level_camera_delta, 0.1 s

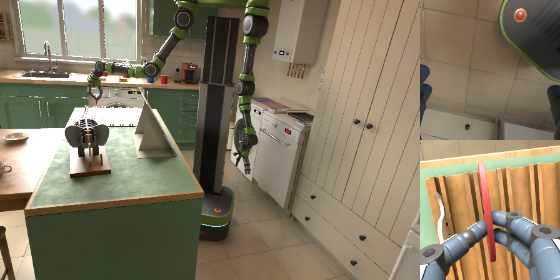R -770 441 1880, 3 97 24, 95 -10 28, 0, tips 0 -9 144, 12 7 146, -12 7 146. L 301 798 1671, 4 100 -9, -41 10 91, 126, tips 0 75 145, 12 -74 147, -12 -74 147. Base. Camera 1427, 3 34 94, 100 -9 0

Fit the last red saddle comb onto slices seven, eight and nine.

R531456535502504507500t500522487i500482491m500481490 L500500500 B500500500
